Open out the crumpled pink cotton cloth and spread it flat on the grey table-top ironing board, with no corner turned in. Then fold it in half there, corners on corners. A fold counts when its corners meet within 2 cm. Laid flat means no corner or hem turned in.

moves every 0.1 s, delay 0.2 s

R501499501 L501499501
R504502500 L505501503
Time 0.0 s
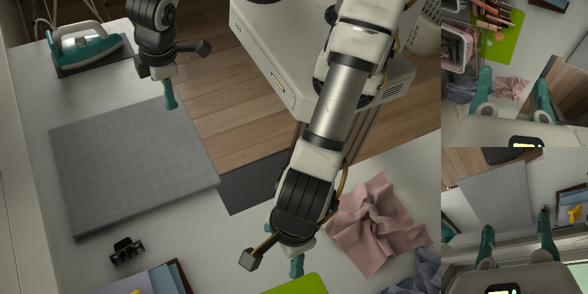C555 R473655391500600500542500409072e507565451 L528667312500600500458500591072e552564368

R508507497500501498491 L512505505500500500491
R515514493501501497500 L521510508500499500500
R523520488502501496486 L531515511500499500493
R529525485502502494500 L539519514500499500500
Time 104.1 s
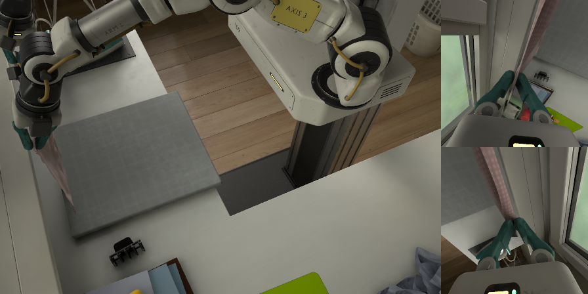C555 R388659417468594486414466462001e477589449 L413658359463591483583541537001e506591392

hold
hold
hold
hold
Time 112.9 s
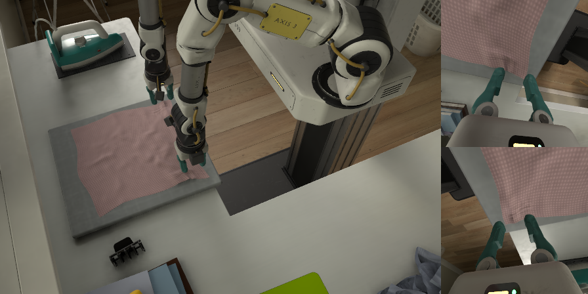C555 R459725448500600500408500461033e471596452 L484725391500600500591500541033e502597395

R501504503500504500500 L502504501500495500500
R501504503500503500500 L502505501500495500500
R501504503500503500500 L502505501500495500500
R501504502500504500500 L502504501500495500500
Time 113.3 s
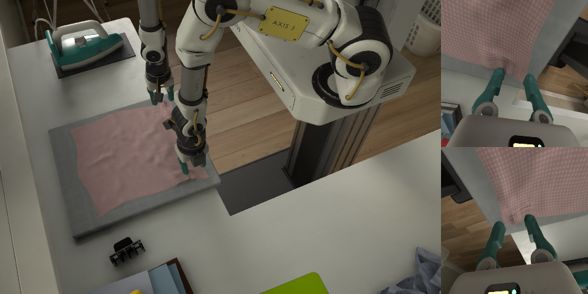C555 R459728449500600500406500466033e469598452 L484728391500600500588500548033e502599395

R501505502500504501500 L502504501500495500500
R501505503500504501500 L502505501500495500500
R501504502 L502505501499496500500
R501504501500501500500 L502505500
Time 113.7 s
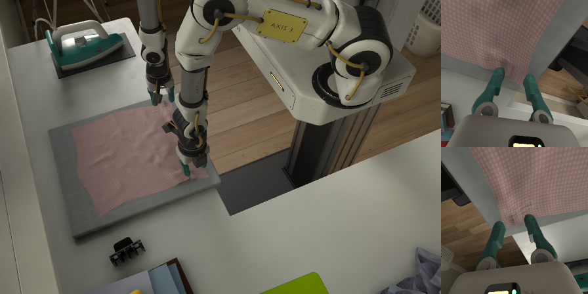C555 R459730450500600500404500471033e468600453 L485730392500600500584500554033e501601395

R501504500 L501504500
R500504500 L501504500
R501504500 L501505500
R501504500 L501505500
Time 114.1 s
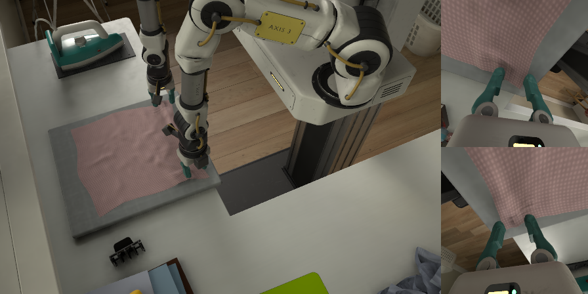C555 R459732451500600500404500473033e467602454 L485732392500600499582500557033e500604396

R501504500 L501504500
R501504500 L501504500
R501498500 L501499500
L501499500
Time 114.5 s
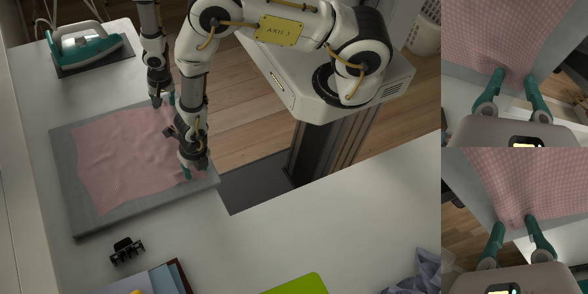C555 R459734451500600500404500473033e466604454 L485734392500600499582500557033e499605396

hold
hold
R501499500
hold
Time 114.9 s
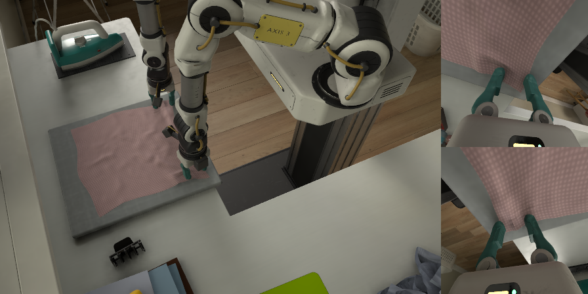C555 R459734451500600500404500473033e467604454 L485734392500600499582500557033e499605396

R501500500500500500490 L501500500501500501490
R501501500 L501501500
R500502499500500500490 L501502500501499501490
R499502499 L500502499500499500490
R498502499 L499502498500500500490
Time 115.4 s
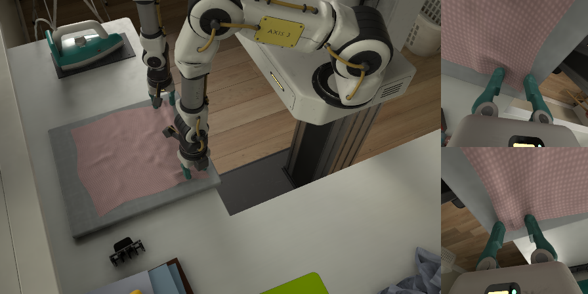C555 R459734451500600500404500473033e466604454 L485734392500600500582500557030e499605394

R498502500500500500490 L498502498500500500490
R497502499500500500490 L498501498500500500494
R497502499500500500490 L498501498
R497502499 L498501498500500500495
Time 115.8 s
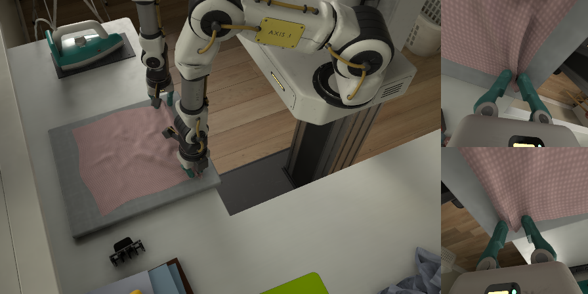C555 R458734450500600500404500473023e466605453 L484735391500600501582500558010e499606394

R498502500500500500493 L498501498
R498502500500500500493 L498501498
R499500500 L498500498
R499500500500500500495
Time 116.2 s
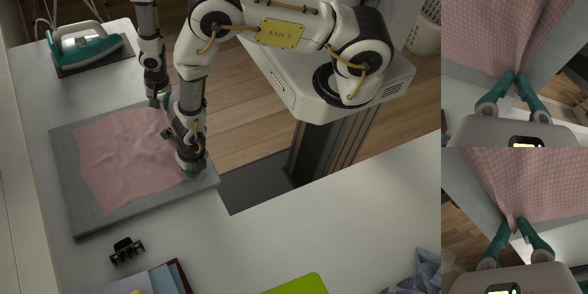C555 R456735450500600500404500473005e466605453 L483735391500600501582500558002e499606394

R499499500 L500499499
R500496500 L500496499
R501491499 L500491499
R501483499 L500484500500501500500
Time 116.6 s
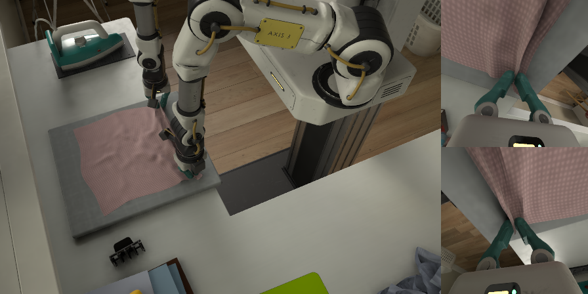C555 R456735450500600500404500473002e466605453 L483735390500600501582500558002e499606394

R501475499 L500475500
R500469498500499500500 L500469500500501500500
R500467498 L500468499500502500500
R500470499501499500500 L500470499
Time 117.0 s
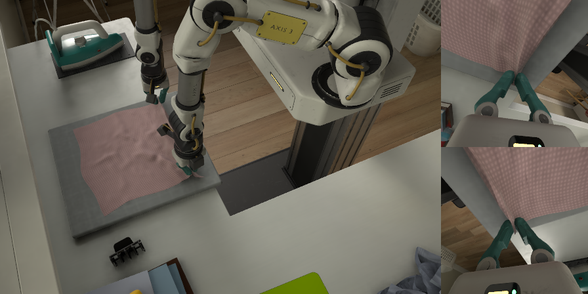C555 R455728450500600500404500473002e469599453 L482728390500600501582500557002e501600394

R500477499 L500476499
R500485499500499500500 L500485500
L500493500
R501498500
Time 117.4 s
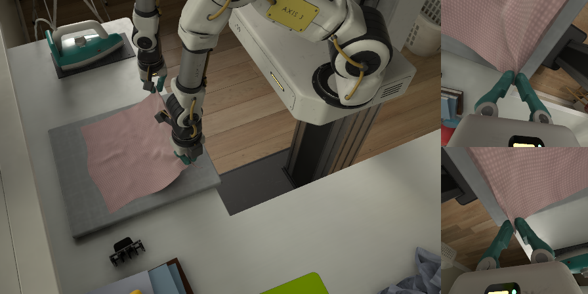C555 R455716449500600500404500472002e475588452 L482716390499600501583500556002e506590396

hold
hold
hold
hold
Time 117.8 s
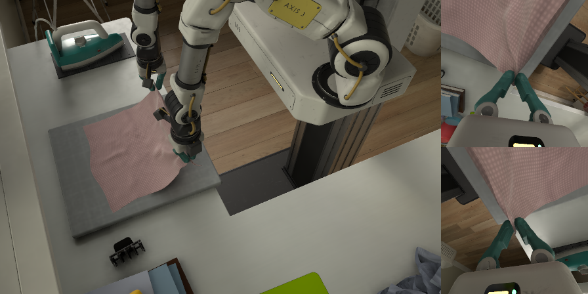C555 R455714449500600500404500471002e476587452 L482714390500600501583500556002e507588397

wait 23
R501498500 L501498500
R500492500 L500492500500501500500
R500483499500499500500 L500484499500502500500
R499472499 L499472499499503500500
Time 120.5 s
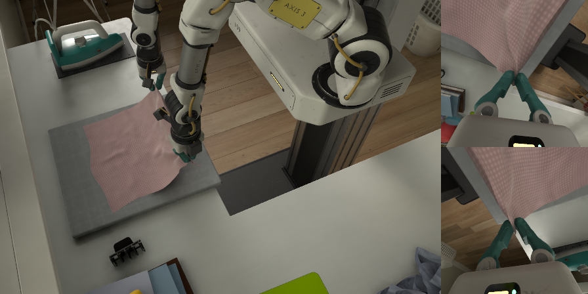C555 R455714449500600500404500471002e476587452 L482714390500600501583500556002e507588397

R499463499500498500500 L498462499499503500500
R498455498500497500500 L498455499500503500500e526472510
R497449498501497500500 L497450498500504500500
R497447498501497499500 L496447498500505500500
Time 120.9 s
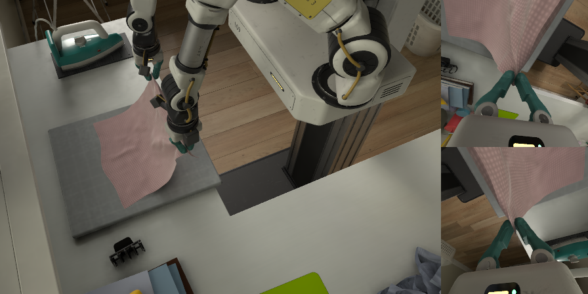C555 R454701448500600500405499469002e483578453 L480701389499600500585500552002e513580399

R498448498501497499500 L497447498499505499500
R497447498500497500500 L497447498499505499500
R495449497500496500500 L495449498500505500500
R485461493500496499500 L485461493500505500500
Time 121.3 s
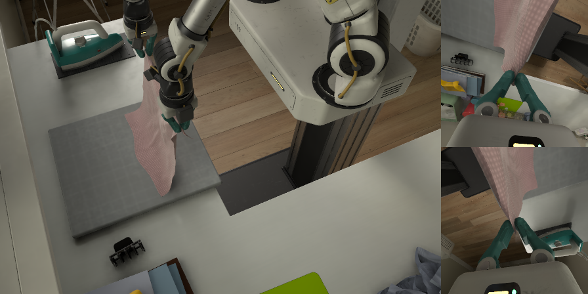C555 R453679447500600500407500464002e499566457 L479679388499600500589501546002e527568401

R474478488501497499500 L474478488500504499500
R466502485 L466502484
R464522484 L464522484500501500500
R467533486 L467533486
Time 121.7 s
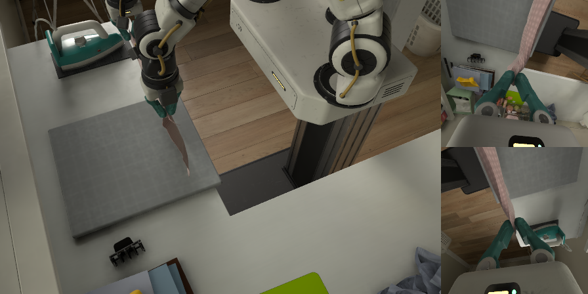C555 R445665444500600500408501460002e504563461 L471665385500600500591500540002e533565399

R471535487 L471534487
R472534488 L472534488
R472534488 L471534488e468536495
R471532487 L470532487e471538494
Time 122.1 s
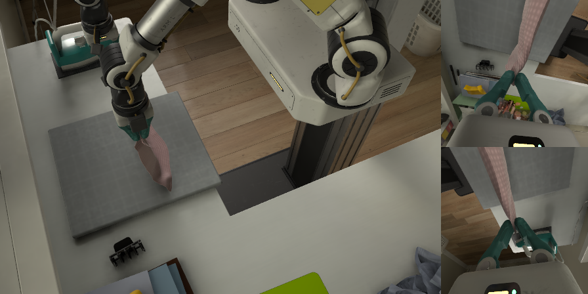C555 R430679438501600501408502460002e490574452 L457679379501600500592499540002e517576397

R470530487 L470530487
R471528487 L471528488
R474524488 L474524488
R479518491 L480518490
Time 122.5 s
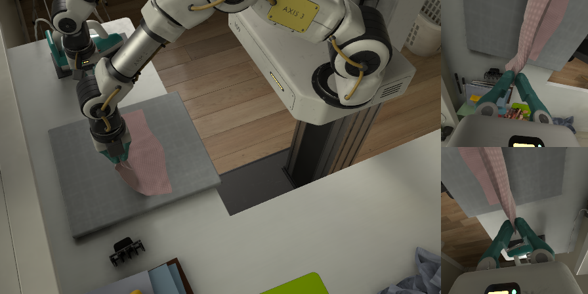C555 R418693432501600501408501460002e478588446 L444692373501600500592499540002e505592394

R486512494 L486512494
R493506497 L493506497
hold
hold
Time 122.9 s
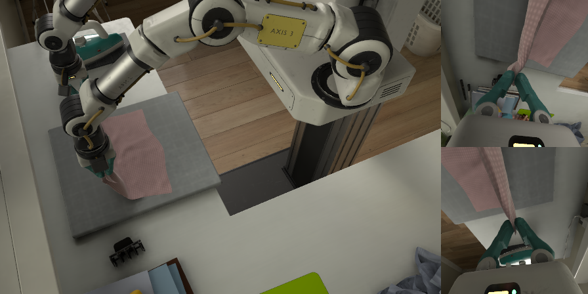C555 R409700428501600501408501460002e472601445 L435700369500600500592500540002e500605390

hold
hold
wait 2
R507504503 L507504502
R514510505 L513509505
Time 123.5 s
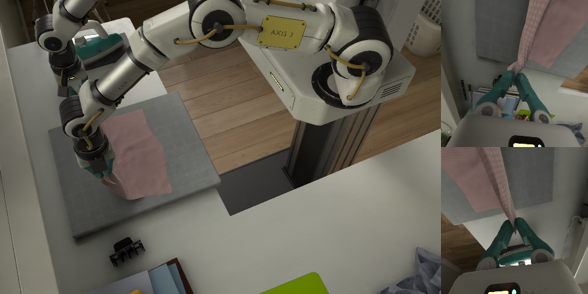C555 R409700428500600500408500460002e471602445 L435700369500600500592500540002e499606390

R522516508 L520516509
R527521510500501500500 L525522511500501500500
R529525511 L527525511
R529526510500501500500 L526526511500501500500
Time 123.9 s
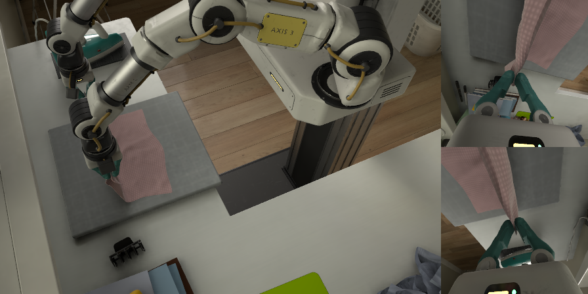C555 R414704430500600500408500460002e472600445 L440704371500600500592500540002e500604391

R527527510 L525527511
R526527510 L523527510500501500500
R524525509 L522525509
R522522508499501501500 L521523509
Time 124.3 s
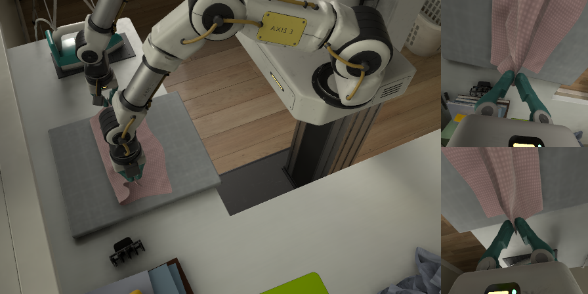C555 R426716435500600500408500461002e472601444 L450716376500600500592500539002e500604393

R519520507 L518521507e497511503
R517520506 L515520506e497512503
R512519504 L510518504
R506516503 L506515502500501501500
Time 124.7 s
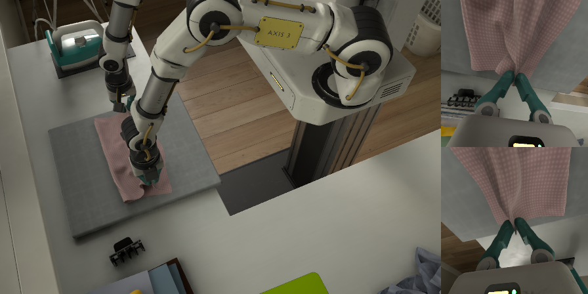C555 R435726438500600500408499462002e470604445 L459726380500600500592500538002e499608394

R503511501 L503512501
R502507500500500500515 L502508500500500500515
R502503500 L502503500
R503500501500500500529 L503500501500500500529
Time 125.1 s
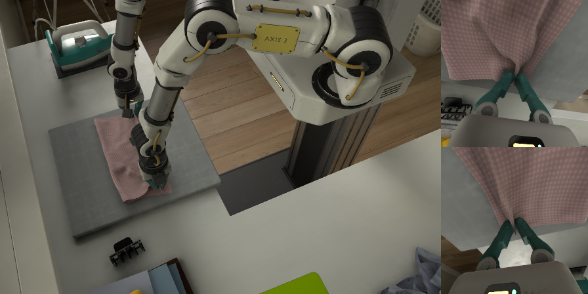C555 R438734440500600500407499462002e468609446 L461734381499600500593501537002e498613393

R503499501 L504500501
R504500502500500500518 L504500500500500500533
R504501503 L504499500
R503500503 L503500500
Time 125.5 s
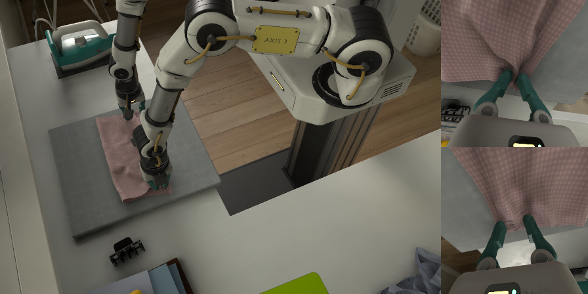C555 R439734440500600500407500462030e468610446 L462734381500600500593500537016e498613393

L503500499
R501500502
R501499502 L502499499
R501498502 L502497499
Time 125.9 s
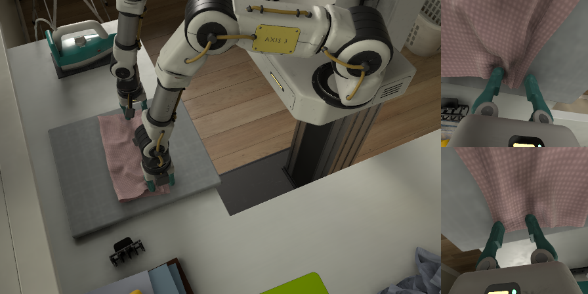C555 R439734441500600500407500462036e468609446 L463734381499600500593501538036e498612393

R501493501 L501492499
R501487501500500500505 L501487500500500500506
R502483500 L502484501
R503482500500500500518 L503482501500500500518
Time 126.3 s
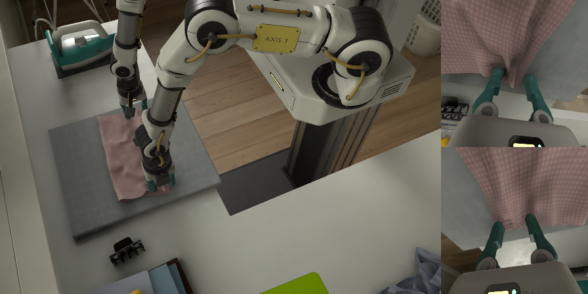C555 R439733441500600500407500462036e468608447 L464733381500600500593500538036e498611393

R505475500 L504475502
R506467500500500500512 L506467503500500500514
R507463500 L507463504
R508465500501500500506 L506465503500500500506
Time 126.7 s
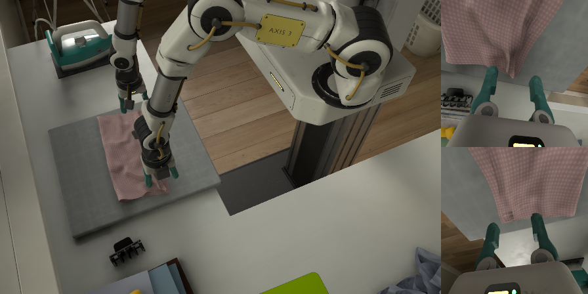C555 R440725441500600499407500462054e471600447 L464725381499600500593501538054e500604394

R506472500 L505472502
R504481499 L503481502
R502490500 L502490501
hold
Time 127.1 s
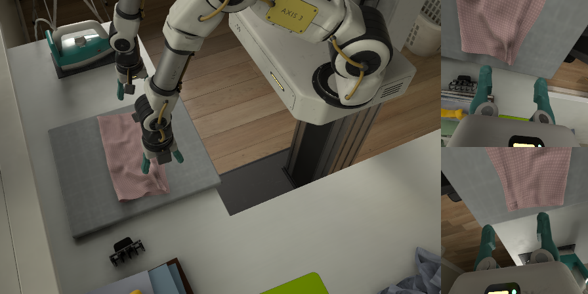C555 R443711441499600500407499462072e478588447 L467711383499600500593501537072e506591396

hold
hold
L501499500
hold
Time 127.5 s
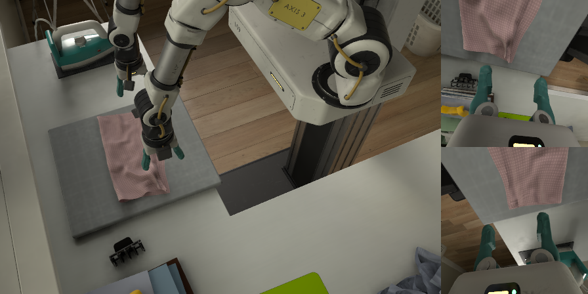C555 R443709441500600500407500462072e479587447 L467708383499600500593501537072e507589396

hold
hold
hold
hold
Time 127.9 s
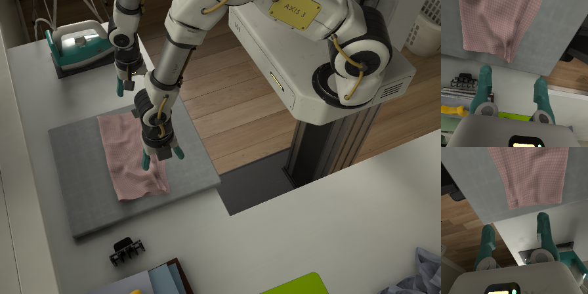C555 R443708441500600500407500462072e479587447 L467708383499600500593501537072e507589396

hold
hold
hold
hold
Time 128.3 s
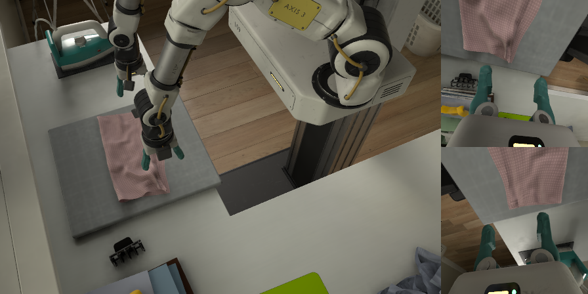C555 R443709441500600500407500462072e479587447 L467708383499600500593501537072e507589396

done
